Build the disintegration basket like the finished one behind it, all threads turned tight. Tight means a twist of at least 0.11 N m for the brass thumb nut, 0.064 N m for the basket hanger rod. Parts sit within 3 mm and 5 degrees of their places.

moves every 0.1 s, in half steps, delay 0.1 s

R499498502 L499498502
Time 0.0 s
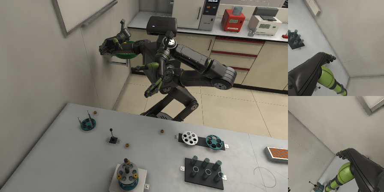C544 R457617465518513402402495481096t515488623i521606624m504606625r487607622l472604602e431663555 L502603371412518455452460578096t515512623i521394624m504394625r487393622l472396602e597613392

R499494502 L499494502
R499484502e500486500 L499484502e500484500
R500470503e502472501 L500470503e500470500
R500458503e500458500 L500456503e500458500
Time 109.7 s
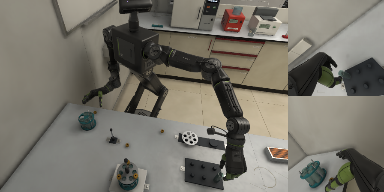C544 R420697429481537409402483514096t515488623i521606624m504606625r487607622l472604602e441701543 L593683315500600500510500599019t515477625i515429625m506457574r490460566l478461560e588614411

hold
hold
L499500502
L500514503501498498500
L500528506
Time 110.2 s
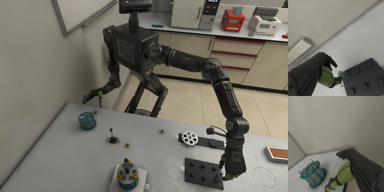C544 R420697429481537409402484514096t515488623i521606624m504606625r487607622l472604602e441701543 L593683315500600500510500600019t515477625i515429625m506457574r490460566l478461560e587614411

L500528506
L500520503
L500510503
hold
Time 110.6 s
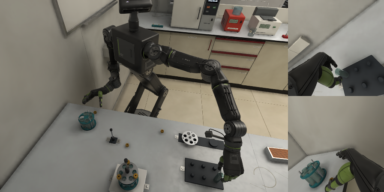C544 R420697429481537409402483514096t515488623i521606624m504606625r487607622l472604602e441701543 L593689316500600500509500600019t515477625i515429625m506457574r490460566l478461560e587615410

hold
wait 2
Lt500494500i500504500
hold
Lt500494500i500505500
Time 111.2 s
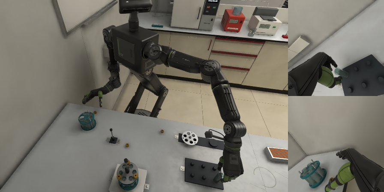C544 R420697429481537409402484514096t515488623i521606624m504606625r487607622l472604602e441701543 L593689316501600500509500600016t515475625i515430625m506457574r490460566l478461560e587615410

Lt500495500i500505500
Lt500495500i500505500
Lt500499499i500501499
Lt500495498i501505498m500500499r500500499l500499499
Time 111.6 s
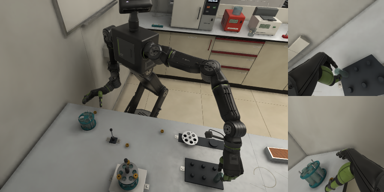C544 R420697429481537409402484514096t515488623i521606624m504606625r487607622l472604602e441701543 L593689316501600500509500600010t515470625i515434626m506457574r490460566l478461560e587615410

Lt501490497i502509497m500500497r500500497l501500497
Lt501488497i502511498
Li501510498m500500497r500500497l501499497
L496486502m500500497r500500497l501499497
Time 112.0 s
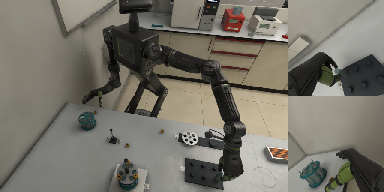C544 R420697429481537409402483514096t515488623i521606624m504606625r487607622l472604602e441701543 L593689316501600500509500600008t515469624i516435625m507457571r490460564l479461557e587615410

L496466502t501490497m500500497r500500497
L492452506m500500497r500500497l500500498
L481448510500504500500
L456456520500510500500m500500497r500499497l500500498
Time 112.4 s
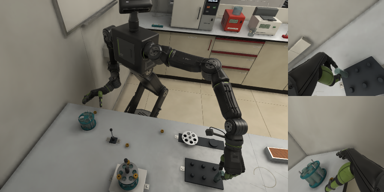C544 R420697429481537409402484514096t515488623i521606624m504606625r487607622l472604602e441701543 L592682316501600500510500600008t515469624i515435625m507457568r490460560l479460554e588611413

L427468532500516500500
L402476542500520500500m500500497r500499498l500499498
L387478550502524501500
L383476552500526503500m500499498r499499498e501462520
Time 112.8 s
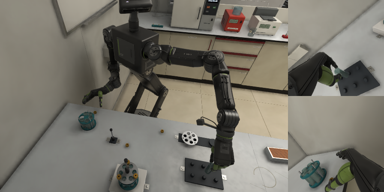C544 R420697429481537409402483514096t515488623i521606624m504606625r487607622l472604602e441701543 L575676324501600500522500597008t515469624i515435625m507457565r491459558l479460552e591603419

L382478554500528503500
L382478554500526500500m500499499r499499499l500499499
L382478551500526500500
L380478552502528501500
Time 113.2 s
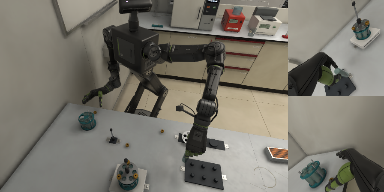C544 R420697429481537409402484514096t515488623i521606624m504606625r487607622l472604602e441701543 L550672336501600500541500591009t515469624i515435625m507456563r490458556l478459551e590596421

L382478554502526501500
L383478552502526501500
L382478554502526501500
L382478554500526500500
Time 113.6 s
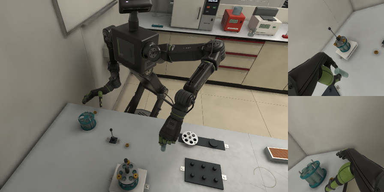C544 R420697429481537409402484514096t515488623i521606624m504606625r487607622l472604602e441701543 L524667347501600500559499581009t515469624i515435625m507455563r490458556l478458551e588596418

L382478554500526500500
L389478549502526501500
L401482544502522501500
L411484542502520501500
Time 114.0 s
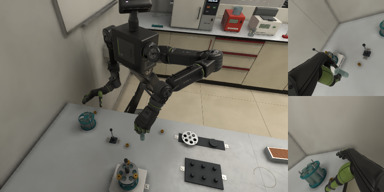C544 R420697429481537409402484514096t515488623i521606624m504606625r487607622l472604602e441701543 L500663358501600500574499568009t515469624i515435625m507455563r490458556l478458551e584610407

L415484540500520503500e449644443
L416484539499520502500e424638444
L407482543500520500500e403610445
L394480549501522498500
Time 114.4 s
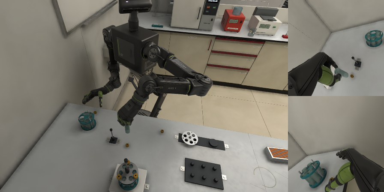C544 R420697429481537409402483514096t515488623i521606624m504606625r487607622l472604602e441701542 L481660366500600500583500556009t515469624i515435625m507455563r490458556l478458551e568638395

L385478554500526500500
L383478555500528500500
L385478556500526500500
L384476558500526500500
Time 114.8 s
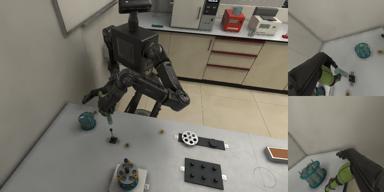C544 R420697429481537409402484514096t515488623i521606624m504606625r487607622l472604602e441701542 L456655377501600500592499539009t515469624i515435625m507455563r490458556l478458551e539647386

L385476556500526500500
L385478556499526502500
L388480553500526503500
L394486551500524503500
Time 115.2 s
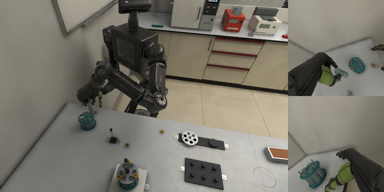C544 R420697429481537409402484514096t515488623i521606624m504606625r487607622l472604602e441701542 L431651389501600500598499520009t515469624i515435625m507455563r490458556l478458551e512645385

L408500545499520502500
L438528531499514502500
L471552518502508501500
L495558506
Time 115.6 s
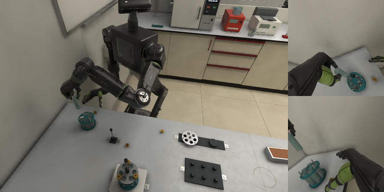C544 R419697429481537409402484514096t515488623i521606624m504606625r487607622l472604602e441701542 L414654397501600500600499507009t515469624i515435625m507455563r490458556l478458551e500647389

L502554501
L503544500
L502532501499500502500
L500514503
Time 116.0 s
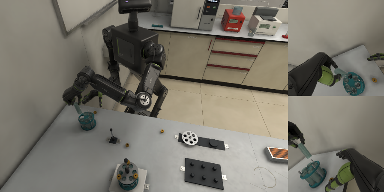C544 R420697429481537409402484514096t515488623i521606624m504606625r487607622l472604602e441701542 L413665397500600501600500506009t515469624i515435625m507455563r490458556l478458551e504653390

L500502503
Lt502491498i501511497r500499500
hold
hold
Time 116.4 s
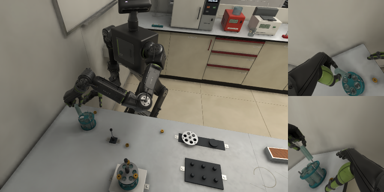C544 R420697429481537409402484514096t515488623i521606624m504606625r487607622l472604602e441701542 L413667397500600500600500506009t516469624i515435625m507455563r490458556l478458551e504653390

hold
L503496503
hold
L503498503
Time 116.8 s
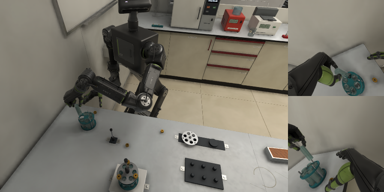C544 R420697429481537409402484514096t515488623i521606624m504606625r487607622l472604602e441701542 L414667397500600500600500506009t516470624i515435625m507455563r490457556l478458551e504653390

hold
hold
hold
L500508506497500500500
L501518508
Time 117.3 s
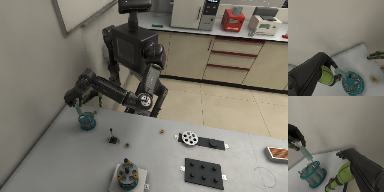C544 R420697429481537409402484514096t515488623i521606624m504606625r487607622l472604602e441701542 L414667397500600500600500506009t516470624i515435625m507455563r490457556l478458551e504653390

L502522507499500502500
L502520504499500502500
L500518503t500489497
L500516503
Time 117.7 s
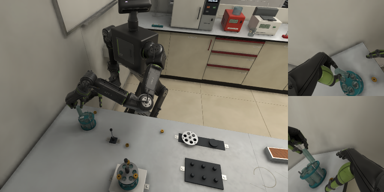C544 R420697429481537409402484514096t515488623i521606624m504606625r487607622l472604602e441701542 L414672398499600499600501506009t516470624i515435625m507455563r490457556l478458551e506656391

L500516503
L500520503
L500530503
L500540503
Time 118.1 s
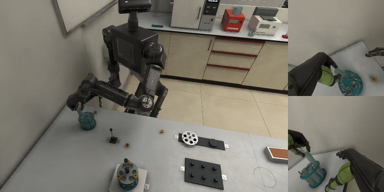C544 R420697429481537409402484514096t515488623i521606624m504606625r487607622l472604602e441701542 L414677398499600499600501506009t515470624i515435625m507455563r490457556l478458551e507659392

L499542502
L500542500
L502534501
L500524503
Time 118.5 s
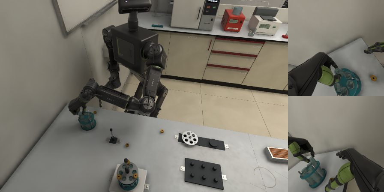C544 R420697429481537409402484514096t515488623i521606624m504606625r487607622l472604602e441701542 L414686398500600499600501506009t515470624i515435625m507455563r490457556l478458551e509663394

L500514503
L500508503
hold
L502500501
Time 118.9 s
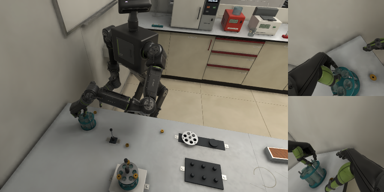C544 R420697429481537409402484514096t515488623i521606624m504606625r487607622l472604602e441701542 L414690398499600499600501506009t515470624i515435625m507455563r490457556l478458551e510664394

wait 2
Lt501492498i501508498
Lt500497499i500503499
Lt500501500i500499500
Lt500503500i500497500
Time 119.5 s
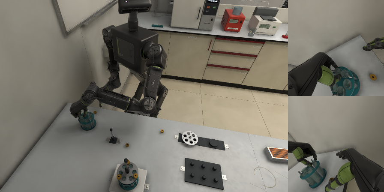C544 R420697429481537409402484514096t515488623i521606624m504606625r487607622l472604602e441701542 L414690398499600499600501506011t515471624i515434625m507455563r490457556l478458551e510664394

Lt500504500i500496500
hold
Li500499500
Li500501500
L500496503
L500484503
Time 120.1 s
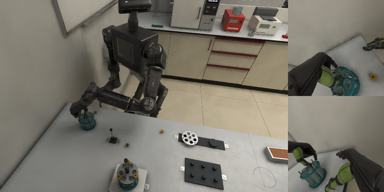C544 R420697429481537409402484514096t515488623i521606624m504606625r487607622l472604602e441701542 L414690398499600499600501506016t515474624i515431625m507455563r490457556l478458551e510664394

L500468503t500501500m500501503r500501502l500501502
L499456502m500500506r500503504l500501503
L502450501t500501500i500499500m500500506r500502506l501503504
L515442497500496500500t500501500m500500503r500501503l501501505
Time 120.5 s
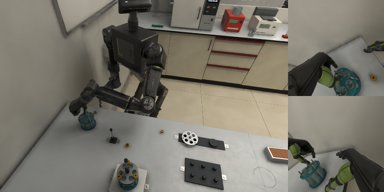C544 R420697429481537409402484514096t515488623i521606624m504606625r487607622l472604602e441701542 L414683398499600499600501506016t515475624i515432625m507456567r490459559l478459553e508661393

L536442489500490500500m500500502r500500502
L572466475500482500500m500500502r500500502l500500503
L604494463500474500500l500501502
L619508455500472500500m499500502r500500502l500500502e620496493
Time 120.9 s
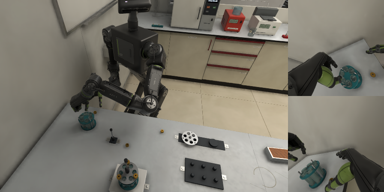C544 R419697429481537409402484514096t515488623i521606624m504606625r487607622l472604602e441701542 L425674394499600499599501516017t515475624i515430625m507456570r490460563l478461558e521659390

L623510453501470498500m499500502r500500502e628486500
L622510455501470498500m500500502r500500502l501500501
L620510456500470500500m500500502r500500502
L622508457500470500500m500500502
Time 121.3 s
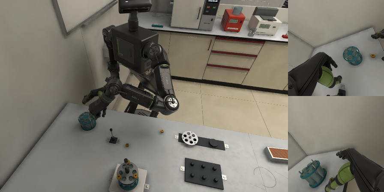C544 R420697429481537409402484514096t515488623i521606624m504606625r487607622l472604602e441700542 L452677383499600499592501538017t515475624i515430625m506456572r490460565l479461559e549654391

L622508457501470498500m500500502
L620508456501470498500
L615508456498470499500
L613506458498472499500
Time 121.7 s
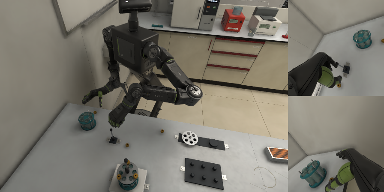C544 R420697429481537409402484514096t515488623i521606624m504606625r487607622l472604602e441700543 L478679373499600499581501558017t515475624i515430625m506457574r490460566l479461560e576633400

L608504461500474500500e549322548
L614504466500472500500e528346556
L626506471498468499500
L630508488500468497500
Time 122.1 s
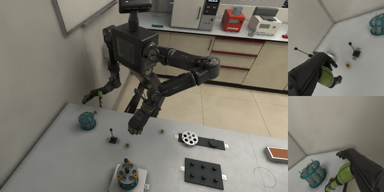C544 R420697429481537409402484514096t515488623i521606624m504606625r487607622l472604602e441700543 L503681365500600499567501574017t515475624i515430625m506457574r490460566l479461560e584599412

L629508504500468500500
L627508515500468500500
L626510522501468498500
L629510525501468498500
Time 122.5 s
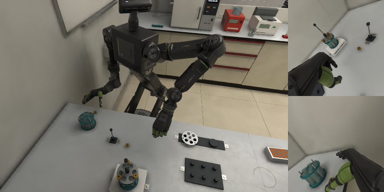C544 R420697429481537409402483514096t515488623i521606624m504606625r487607622l472604602e441700543 L532683366500600499546501589017t515475624i515430625m506457574r490460566l479461560e589587428

L628512524501468498500
L621510523501468498500
L612510523501470498500
L598510519501474498500
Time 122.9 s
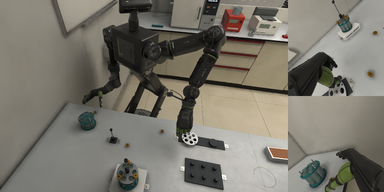C544 R420697429481537409402483514096t515488623i521606624m504606625r487607622l472604602e441700543 L560686371499600500524501597017t515475624i515430625m506457574r490460566l479461560e594585443

L578514514501480498500
L546520508500488497500
L519526503
L500520500
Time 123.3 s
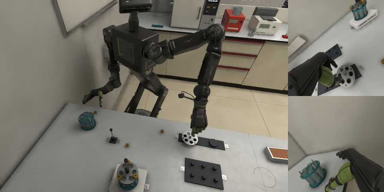C544 R420697429481537409402483514096t515488623i521606624m504606625r487607622l472604602e441700543 L574690373500600500511500599017t515475624i515430625m506457574r490460566l479461560e597589447

hold
hold
L497498500
hold
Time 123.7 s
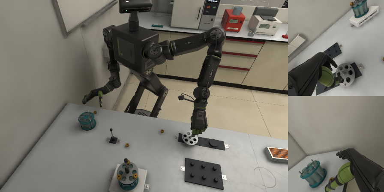C544 R420697429481537409402483514096t515488623i521606624m504606625r487607622l472604602e441700543 L574692373500600500511500599017t515475624i515430625m506457574r490460566l479461560e597590447

L497512500
L496528499502500501500
L494536498
L496534499
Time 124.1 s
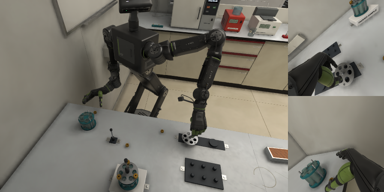C544 R420697429481537409402483514096t515488623i521606624m504606625r487607622l472604602e441700543 L574696373500600500511500599017t515475624i515430625m506457574r490460566l479461560e599595446

L497528500
L497522500
L497512500
L497504500
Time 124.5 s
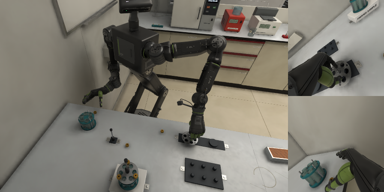C544 R420697429481537409402483514096t515488623i521606624m504606625r487607622l472604602e441700543 L574702373500600500511500599017t515475624i515430625m506457574r490460566l479461560e601601445

hold
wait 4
L496498499
hold
hold
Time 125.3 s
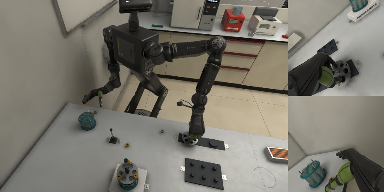C544 R420697429481537409402483514096t515488623i521606624m504606625r487607622l472604602e441700543 L574703373500600500511500599017t515475624i515430625m506457574r490460566l479461560e601601445

Lt500498500i500502500
Lt500495500i500504500
Li500504500
Lt500496500i500505500
Lt500496500i500505500
Li500505500
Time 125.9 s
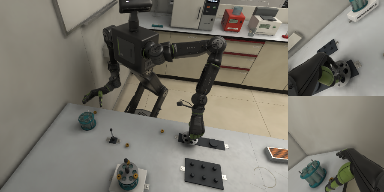C544 R420697429481537409402483514096t515488623i521606624m504606625r487607622l472604602e441700543 L574703373500600500511500599010t515470624i515435625m506457574r490460566l479461560e601601445

Lt500496500i500505500
Lt500496500i501505500
Lt500496500i501505500
Lt500498500i500500499
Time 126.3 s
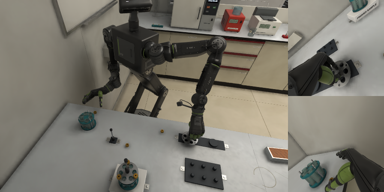C544 R420697429481537409402483514096t515488623i521606624m504606625r487607622l472604602e441700543 L574703373500600500511500599003t515466624i516440626m506456574r490460566l479461560e601601445

Lt501495498i501506498m500500499
Lt501489496i502512496m500500497r500500497l500500498
Lt502484494i503518494
Lm500500497r500500497l501500497
Lt501484495m500500497r500500497l501499497e503510505
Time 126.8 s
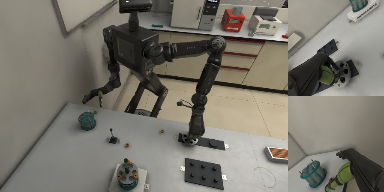C544 R420697429481537409402483514096t515488623i521606624m504606625r487607622l472604602e441700543 L574703373500600500511500599001t515465624i516442625m506456572r490460563l479461558e601601445

Lm500500497e507516514
L497486500m500500497r500500497l500500498
L496472502t502484494m500500497r500500497l500500498
L484466500501504498500
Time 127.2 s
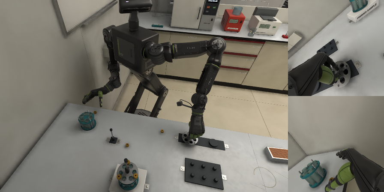C544 R420697429481537409402483514096t515488623i521606624m504606625r487607622l472604602e441700543 L574701373500600500511500599001t514465624i516442625m507456568r490460560l479460555e601601447

L464466498501512498500m500500497r500499497l500499498
L436472495500520500500
L412478492500528500500m500500497l500499498
L392480491500536500500
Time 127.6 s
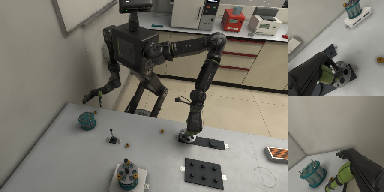C544 R420697429481537409402483514096t515488623i521606624m504606625r487607622l472604602e441700543 L564695372500600501522499598001t515465624i516442625m507456565r490459557l478460553e598596442

L377478489500542500500m500499498r500499499l500499499
L373478488500542500500
L369478489502544501500
L369478492500544500500t503484495r499498499
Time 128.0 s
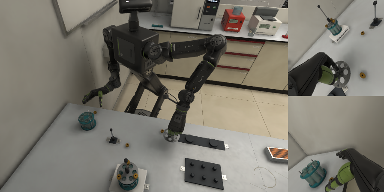C544 R420697429480537409402483514096t515488623i521606624m504606625r487607622l472604602e441700543 L538691370501600501551499586001t515465624i516442625m507455563r490458556l478459551e592593427

L371476494499542502500
L371476502500542503500
L372476510499542502500
L373476522499542502500
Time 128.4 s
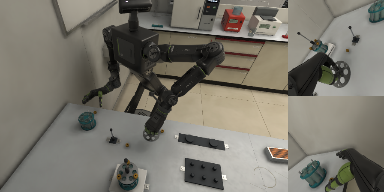C544 R420697429480537409402484514096t515488623i521606624m504606625r487607622l472604602e441700543 L510687370501600502576498565001t515465624i516442625m507455563r490457556l478458551e585601412

L375474532499542502500
L375476537499540502500
L377476538500540503500e434662445
L375476540502540501500e401648446
